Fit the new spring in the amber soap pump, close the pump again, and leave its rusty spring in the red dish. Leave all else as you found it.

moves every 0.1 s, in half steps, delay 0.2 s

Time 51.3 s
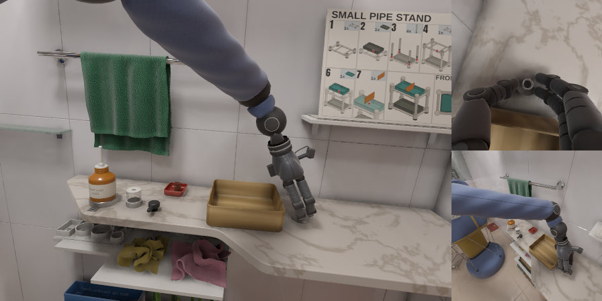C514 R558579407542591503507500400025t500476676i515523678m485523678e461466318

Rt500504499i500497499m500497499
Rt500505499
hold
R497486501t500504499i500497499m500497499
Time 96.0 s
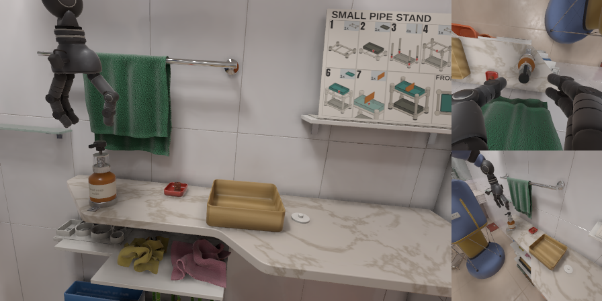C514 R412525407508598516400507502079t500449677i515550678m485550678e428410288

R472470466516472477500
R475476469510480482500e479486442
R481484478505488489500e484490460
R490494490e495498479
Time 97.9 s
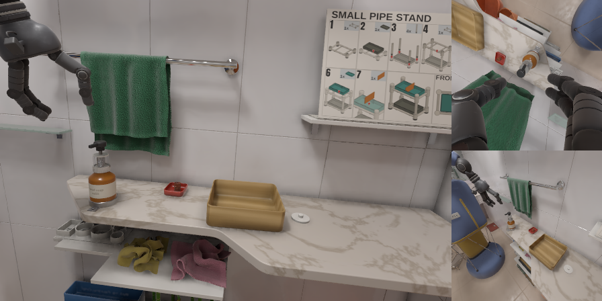C514 R405516397522591536407531478079t500449677i515550678m485550678e420404268

hold
hold
hold
hold
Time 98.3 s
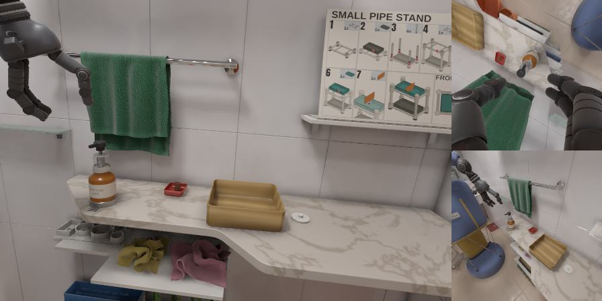C514 R404517397522591536407531478079t500449677i515550678m485550678e420404268

done
